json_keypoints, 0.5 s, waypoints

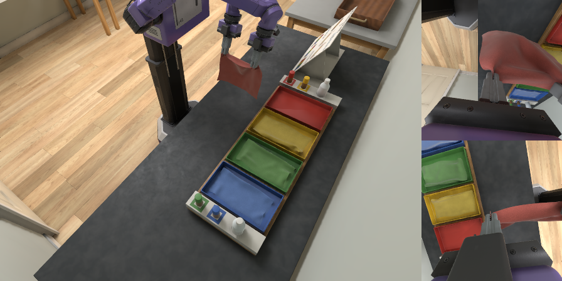R 534 -55 1081, 0 -34 -94, -100 0 0, 2. L 379 -55 1084, 1 -34 -94, 100 0 1, 2. Base. Camera 930 -861 1800, -35 43 -83, 80 60 -3
{"right": {"points": [534.4, -13.6, 1193.3, 545.1, -54.8, 1080.5, 523.1, -54.8, 1080.6]}, "left": {"points": [377.9, -13.7, 1196.9, 389.7, -54.7, 1084.2, 367.7, -54.7, 1084.0]}, "base": [0.0, 0.0, 0.000]}

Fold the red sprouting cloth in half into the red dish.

{"right": {"points": [537.0, -15.0, 1192.4, 547.1, -54.7, 1079.2, 527.1, -54.7, 1079.2]}, "left": {"points": [382.0, -14.6, 1196.2, 391.6, -54.6, 1083.1, 371.6, -54.6, 1083.1]}, "base": [94.4, 0.6, 0.013]}
